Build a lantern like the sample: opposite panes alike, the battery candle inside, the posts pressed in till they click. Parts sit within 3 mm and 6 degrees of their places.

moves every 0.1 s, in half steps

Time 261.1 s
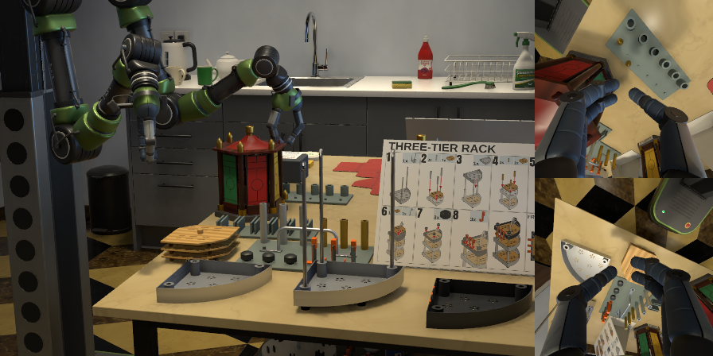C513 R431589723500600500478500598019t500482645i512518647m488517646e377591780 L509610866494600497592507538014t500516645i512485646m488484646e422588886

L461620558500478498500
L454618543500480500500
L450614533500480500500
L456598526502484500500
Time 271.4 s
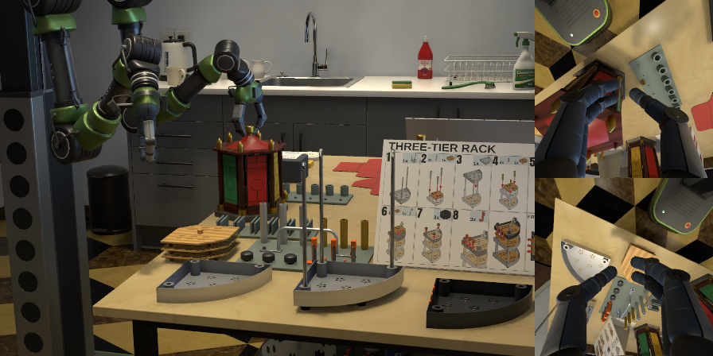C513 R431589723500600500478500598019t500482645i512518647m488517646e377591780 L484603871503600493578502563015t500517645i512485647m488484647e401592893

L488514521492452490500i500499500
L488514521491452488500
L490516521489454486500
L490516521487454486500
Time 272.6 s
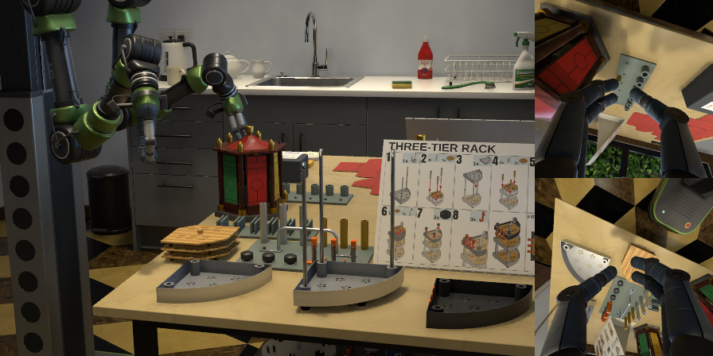C513 R431589723500600500478500598019t500482645i512518647m488517646e377591780 L481611880535592481512515598016t500517645i512484647m488484647e385591899

L496520517477458489500
L496520517475458489500
L496520517475458489500
L497520515473458489500
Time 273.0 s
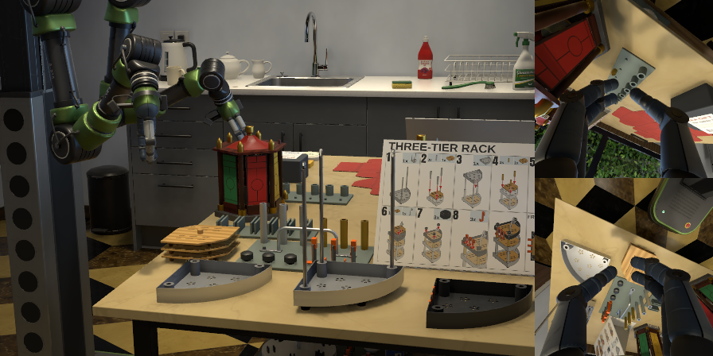C513 R431589723500600500478500598019t500482645i512518647m488517646e377591780 L481615882546586479491529595016t500517645i512484647m488484647e380590900

L497520515474460491500
L499522515472460492500
L501522514472460494500
L501524514470460494500
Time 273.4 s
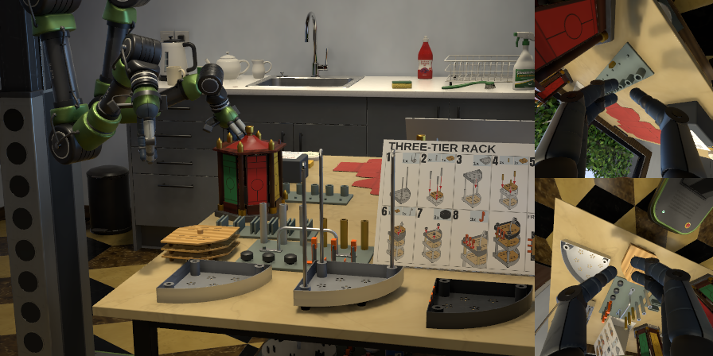C513 R431589723500600500478500598019t500482645i512518647m488517646e377591780 L481618884554581477471544585016t500517645i512484647m488484647e375589900

L503524512471460496500
L503522512469460497500
L505522511469462499500
L505522511469462499500
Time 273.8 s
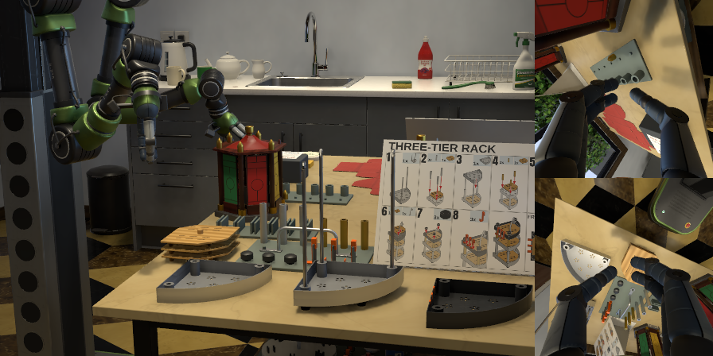C513 R431589723500600500478500598019t500482645i512518647m488517646e377591780 L482622886561575476455558568016t500517645i512484647m488484647e373588898

L506524509467462501500
L508524508468462503500
L510524506469462507500
L510522506469462507500
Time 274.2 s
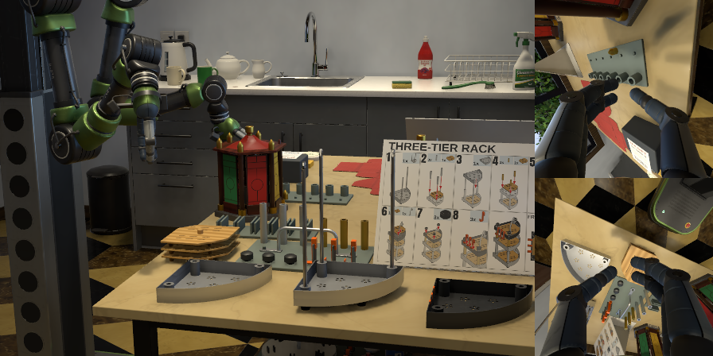C513 R431589723500600500478500598019t500482645i512518647m488517646e377591780 L484626887565572477441567545016t500517645i512484647m488484647e373589896

L511522506469462509500
L511522504470462511500
L513520501470462513500
L512520499472462514500
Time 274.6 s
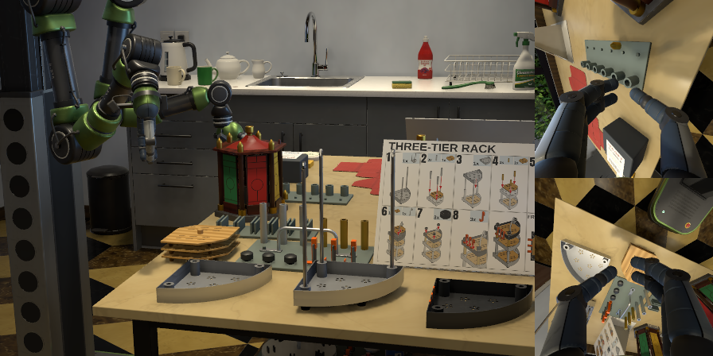C513 R431589723500600500478500598019t500482645i512518647m488517646e377591780 L486629887566572478431569522016t500517645i512484647m488484647e376589894

L514520499473462516500
L516518499473462516500
L518518496473462518500
L517516494476462520500
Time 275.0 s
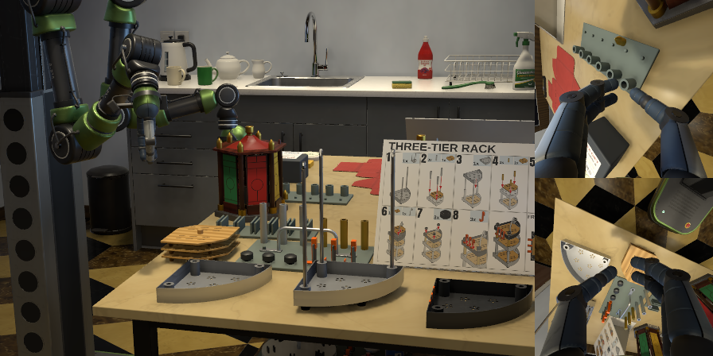C513 R431589723500600500478500598019t500482645i512518647m488517646e377591780 L489633887563576481422563493016t500517645i512484647m488484647e382590894

L517514492476460522500
L518512490478460521500
L518510490478460521500
L518510488480460523500
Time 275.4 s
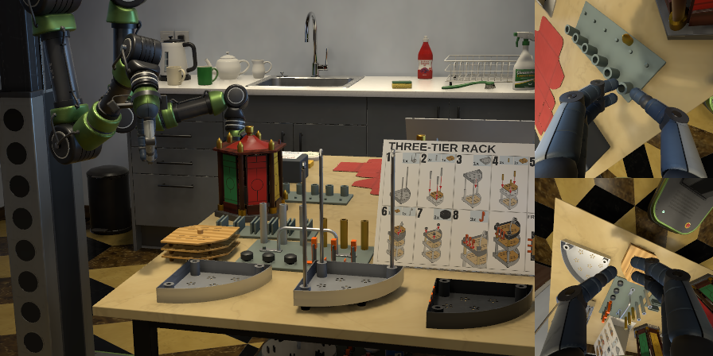C513 R431589723500600500478500598019t500482645i512518647m488517646e377591780 L492635885557581485420551467016t500517645i512484647m488484647e388591894

L517508486480460523500
L519506484482460522500
L519504484485460524500
L517504484485460524500
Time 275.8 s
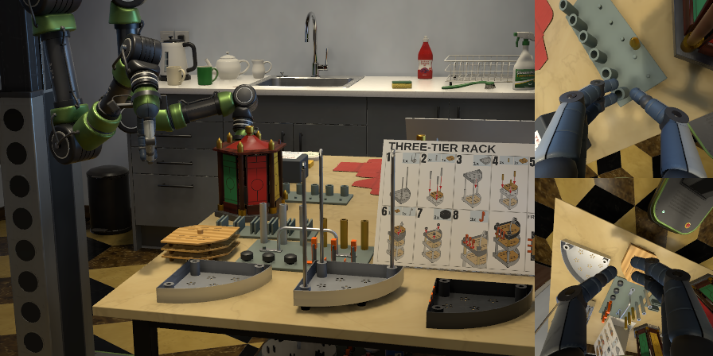C513 R431589723500600500478500598019t500482645i512518647m488517646e377591780 L495637883549587490425536445016t500517645i512484647m488484647e395592894

L517502484487460523500
L517502482487458523500
L519498482489458523500
L516500480489458525500
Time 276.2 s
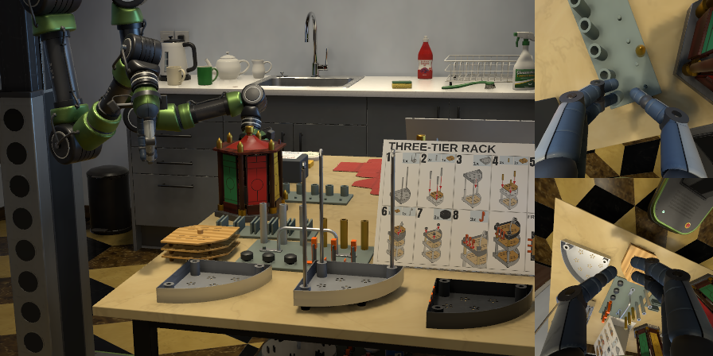C513 R431589723500600500478500598019t500482645i512518647m488517646e377591780 L498637880540591493434524429016t500517645i512484647m488484647e401592895

L516498480491458524500
L516498480493456522500
L516496480494456522500
L516498480494456522500
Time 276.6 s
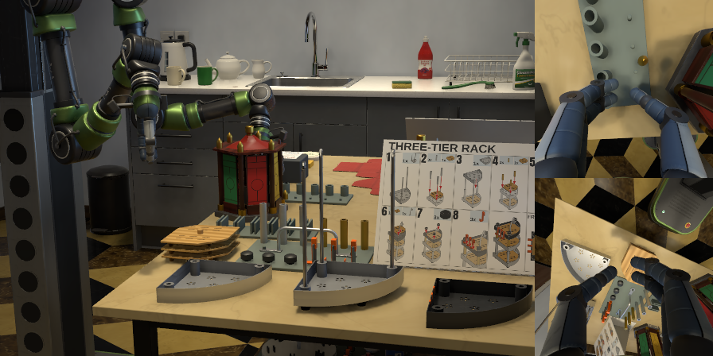C513 R431589723500600500478500598019t500482645i512518647m488517646e377591780 L501637877527596498454512412016t500517645i512484647m488484647e407591894

L516496480494454520500
L514496481496458517500
L509496486497470513500
hold
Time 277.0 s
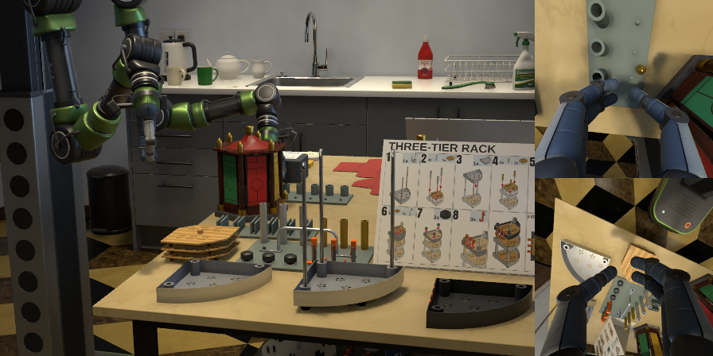C513 R431589723500600500478500598019t500482645i512518647m488517646e377591780 L503637874518598501473506404016t500517645i512484647m488484647e412591894

hold
hold
hold
L498498500500498500500
L503498495501484504500
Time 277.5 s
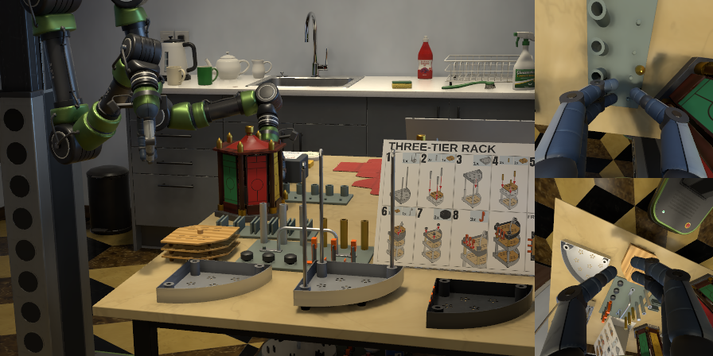C513 R431589723500600500478500598019t500482645i512518647m488517646e377591780 L503637874517599501475505403016t500517645i512484647m488484647e412591894

L508498488500470510500
L513498483499460513500
L514498481499454515500
L514498479499452515500
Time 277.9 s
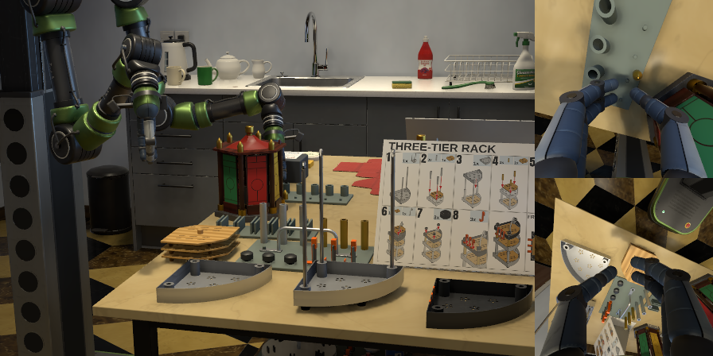C513 R431589723500600500478500598019t500482645i512518647m488517646e377591780 L505637872511599504493504400016t500517645i512484647m488484647e414590893

L514496479501452512500
L516496478500452510500
L514498479500452508500
L514502481500452508500
